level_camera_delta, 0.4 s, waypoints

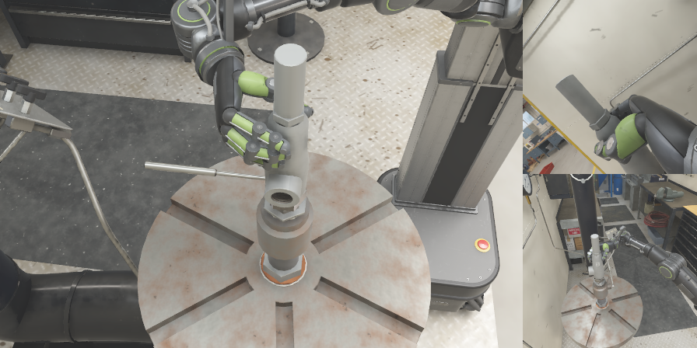R 24 482 394, 90 11 -43, -43 0 -90, 46, tips 16 19 114, 24 83 114, 7 79 115, -11 82 111, -28 80 98. Camera 868, -2 83 56, 100 2 0

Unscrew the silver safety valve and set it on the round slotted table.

R498500501500500500517t500490499i500507499m500510500r500509500l500507498
